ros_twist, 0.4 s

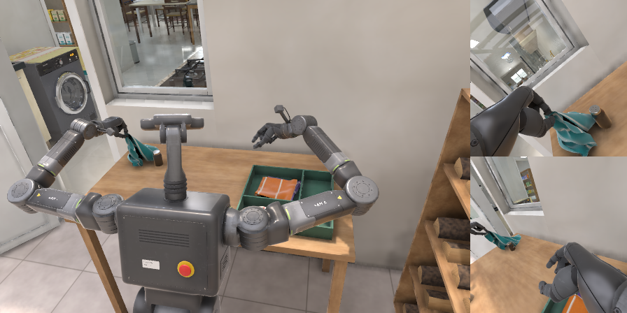R 532 -161 971, -21 74 -64, 96 28 0, 17, tips 15 24 124, 15 70 125, 7 43 74, -10 40 66, -21 39 59. L 587 434 948, 47 -8 -88, -87 15 -48, 0, tips 15 -42 123, 17 -53 124, 7 -45 63, -10 -43 56, -22 -42 51. Base. Camera -551 -347 1605, 82 21 -53, 20 -98 -6

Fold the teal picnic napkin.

right_twist: {linear: {x: -0.001, y: 0.000, z: 0.000}, angular: {x: 0.00, y: 0.00, z: 0.00}}
right_gripper: {position: 0.017}
right_thumb: {thumb_x: 0.000, thumb_y: 0.000, thumb_z: 0.000}
right_index: {index_x: 0.000, index_y: 0.000, index_z: 0.000}
right_middle: {middle_x: 0.000, middle_y: 0.000, middle_z: 0.000}
right_ring: {ring_x: 0.000, ring_y: 0.000, ring_z: 0.000}
right_little: {little_x: 0.000, little_y: 0.000, little_z: 0.000}
left_twist: {linear: {x: -0.056, y: -0.007, z: 0.179}, angular: {x: 0.02, y: 0.10, z: 0.00}}
left_gripper: {position: 0.000}
left_thumb: {thumb_x: 0.000, thumb_y: 0.000, thumb_z: 0.000}
left_index: {index_x: 0.000, index_y: 0.000, index_z: 0.000}
left_middle: {middle_x: 0.000, middle_y: 0.000, middle_z: 0.000}
left_ring: {ring_x: 0.000, ring_y: 0.000, ring_z: 0.000}
left_little: {little_x: 0.000, little_y: 0.000, little_z: 0.000}
cmd_vel: {linear: {x: 0.000, y: 0.000}, angular: {z: 0.000}}
